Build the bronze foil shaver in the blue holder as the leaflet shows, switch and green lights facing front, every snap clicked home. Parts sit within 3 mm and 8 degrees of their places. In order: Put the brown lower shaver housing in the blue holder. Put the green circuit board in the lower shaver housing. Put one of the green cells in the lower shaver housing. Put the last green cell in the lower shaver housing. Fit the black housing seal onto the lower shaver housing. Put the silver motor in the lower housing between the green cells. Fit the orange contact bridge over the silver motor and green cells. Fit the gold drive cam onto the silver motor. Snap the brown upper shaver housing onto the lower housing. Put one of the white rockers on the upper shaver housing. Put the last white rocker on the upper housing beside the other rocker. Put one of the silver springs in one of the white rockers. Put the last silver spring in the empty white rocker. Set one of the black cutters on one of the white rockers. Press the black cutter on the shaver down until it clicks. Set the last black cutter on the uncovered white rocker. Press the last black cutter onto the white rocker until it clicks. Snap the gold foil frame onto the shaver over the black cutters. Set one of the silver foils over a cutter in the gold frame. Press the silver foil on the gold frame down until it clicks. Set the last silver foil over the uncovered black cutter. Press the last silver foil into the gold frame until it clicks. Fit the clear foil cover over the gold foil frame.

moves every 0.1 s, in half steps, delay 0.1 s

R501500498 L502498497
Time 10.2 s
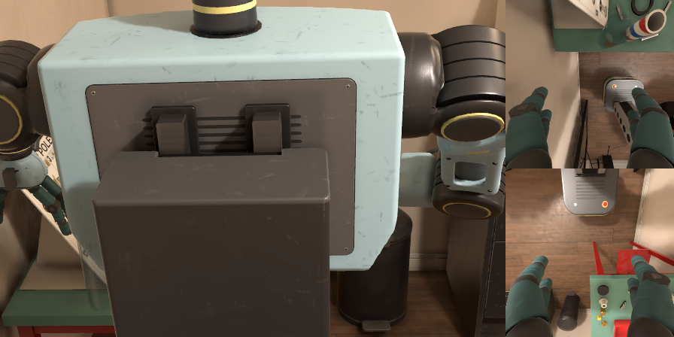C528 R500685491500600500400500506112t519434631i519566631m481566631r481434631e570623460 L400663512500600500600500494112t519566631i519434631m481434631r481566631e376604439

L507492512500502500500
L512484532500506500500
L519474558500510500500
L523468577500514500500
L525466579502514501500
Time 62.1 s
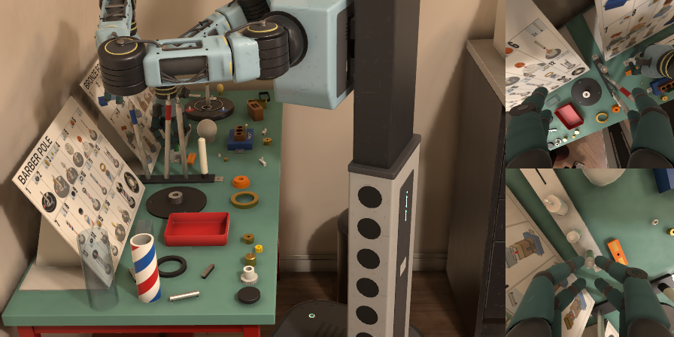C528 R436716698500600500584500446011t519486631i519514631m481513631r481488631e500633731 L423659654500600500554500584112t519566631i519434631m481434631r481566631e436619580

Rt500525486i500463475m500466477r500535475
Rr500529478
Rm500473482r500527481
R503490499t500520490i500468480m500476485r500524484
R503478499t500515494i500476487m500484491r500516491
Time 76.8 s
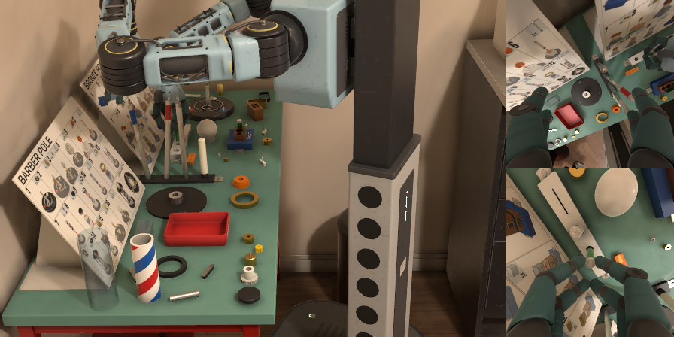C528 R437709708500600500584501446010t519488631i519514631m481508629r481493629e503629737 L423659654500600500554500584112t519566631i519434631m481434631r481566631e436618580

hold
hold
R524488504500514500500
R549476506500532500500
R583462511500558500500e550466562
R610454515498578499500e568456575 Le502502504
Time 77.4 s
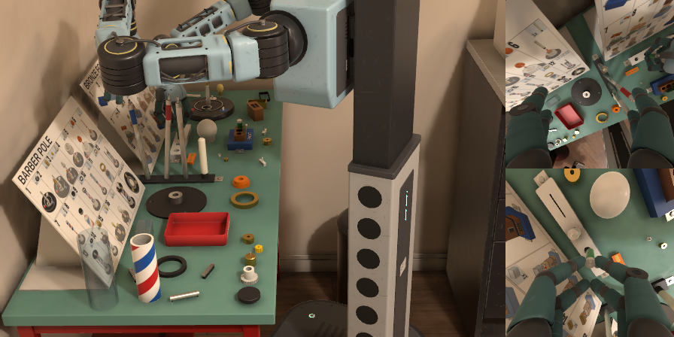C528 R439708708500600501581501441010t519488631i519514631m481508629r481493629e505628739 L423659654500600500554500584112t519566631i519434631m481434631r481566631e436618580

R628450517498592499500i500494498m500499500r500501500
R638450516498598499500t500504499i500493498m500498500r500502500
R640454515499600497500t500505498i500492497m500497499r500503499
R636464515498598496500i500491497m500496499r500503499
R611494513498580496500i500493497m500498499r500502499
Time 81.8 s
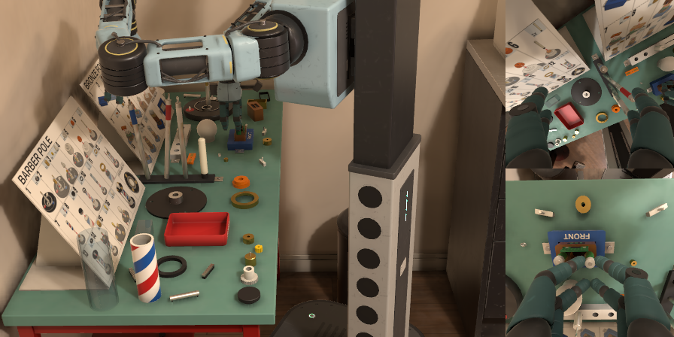C528 R478713713500600500494500400010t519487631i519514631m481508630r481493629e530626759 L423659654500600500554500584112t519566631i519434631m481434631r481566631e436619580

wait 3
Rt500502500i500497499
Rt500501500i500501500
Rt500498500i500502500m500502500r500498500
Rt500496500i500504500m500505500r500495500
Rt500490500i500509500m500511501r500488501
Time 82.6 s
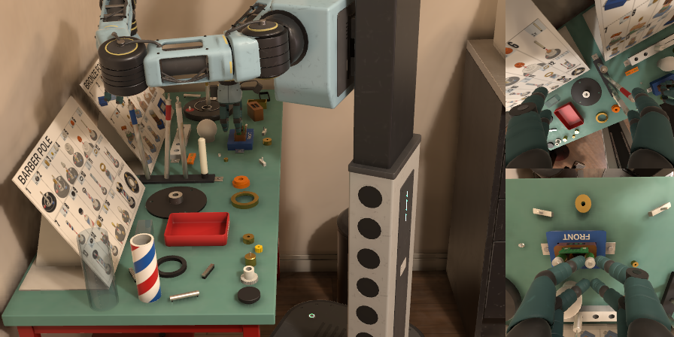C528 R478714713500600500494500400013t519486631i519515631m481509630r481492629e530626759 L423659654500600500554500584112t519566631i519434631m481434631r481566631e436619580

Rt500492500i500507500m500511501r500488501
Ri500504500m500509501
Rr500495501
Rr500497501
hold
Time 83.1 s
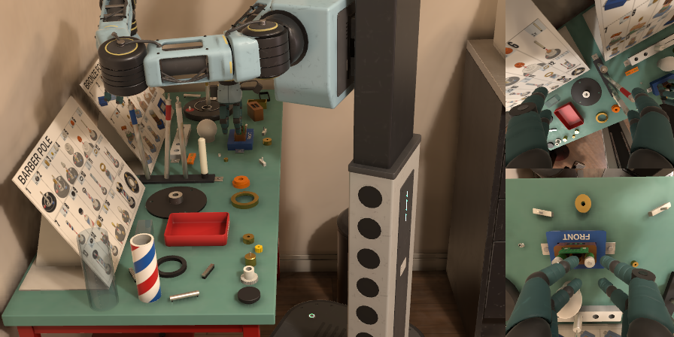C528 R478714713500600500494500400028t519478631i519522631m481521631r481479631e530626759 L423659654500600500554500584112t519566631i519434631m481434631r481566631e436619580

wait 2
R503494499
R503480499
R501472498
R501468498
R501474498
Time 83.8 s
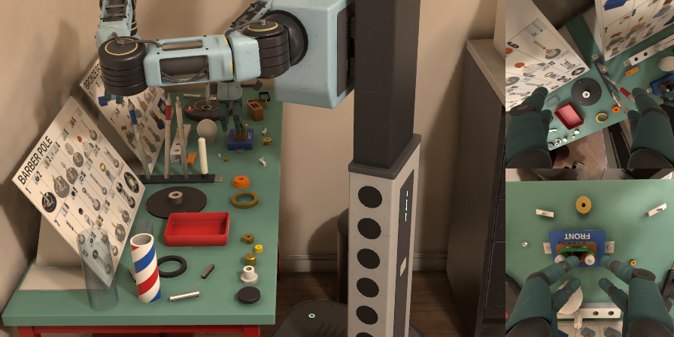C528 R478711713500600500494500400028t519478631i519522631m481521631r481479631e530625759 L423659654500600500554500584112t519566631i519434631m481434631r481566631e436619580

hold
hold
hold
hold
R509496523500510500500t500495500i500506500m500506500r500494500
R517494551500524500500t500493500i500507500m500508500r500492500
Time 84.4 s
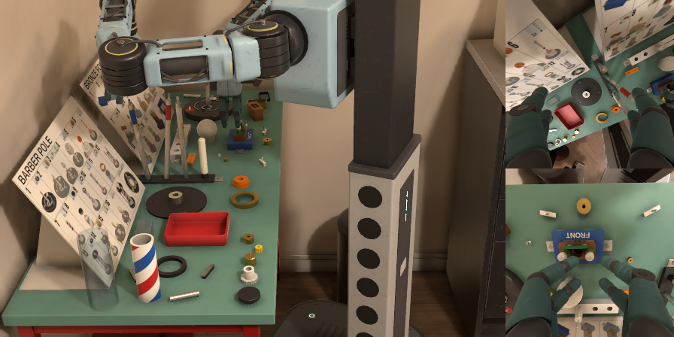C528 R478708713500600500494500400028t519477631i519522631m481521631r481478631e531624760 L423659654500600500554500584112t519566631i519434631m481434631r481566631e436619580

R527492587500542500500
R534494616500556500500e586490525
R539498633500564500500e593486522
R541504642500568500500
R543510643501570498500
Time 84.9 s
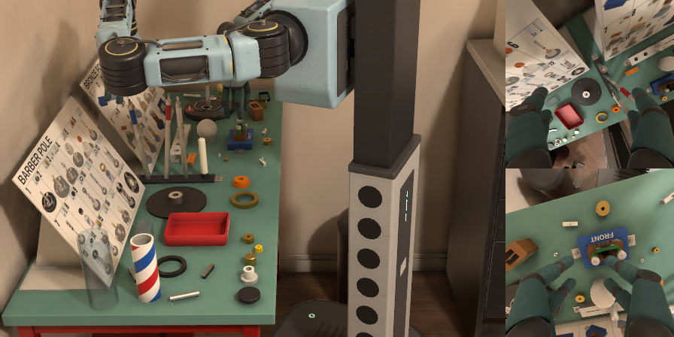C528 R483708732500600499464499407042t519471631i519529631m481529631r481471631e548622764 L423659654500600500554500584112t519566631i519434631m481434631r481566631e436619580

R543516643503570499500
R544520641503570499500
R543522643503568499500
R544524641503568499500
R543524643502568501500
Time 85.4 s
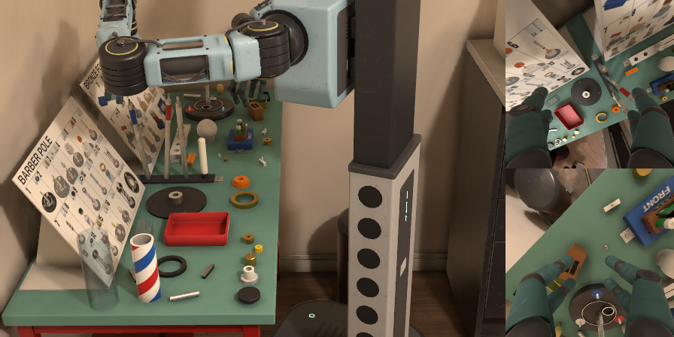C528 R491711761500600499425500434042t519471631i519529631m481529631r481471631e561623765 L423659655500600500554500584112t519566631i519434631m481434631r481566631e436619580

R542524640502568501500
R542522640502568501500e500504500
R539524631503564499500
R534524616503556499500
R525520590503544499500
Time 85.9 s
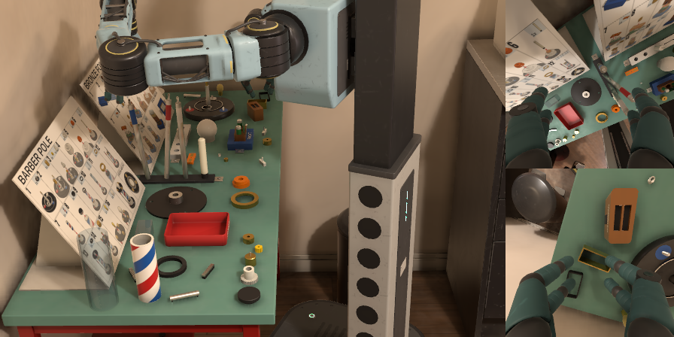C528 R498716786500600499405500470042t519471631i519529631m481529631r481471631e562624765 L423659655500600500554500584112t519566631i519434631m481434631r481566631e436619580

R518516564503532499500
R510510535
R506504516502510501500
hold
hold
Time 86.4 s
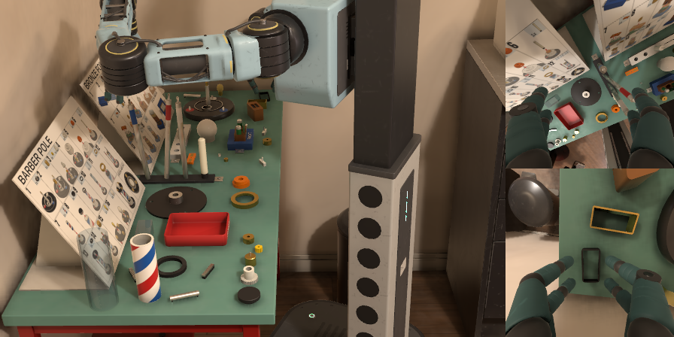C528 R502719799500600500400500492042t519471631i519529631m481529631r481471631e559626765 L423659655500600500554500584112t519566631i519434631m481434631r481566631e436619580

hold
R499498497
hold
R498506499
R497520501
R494532501500498500500
R497534501
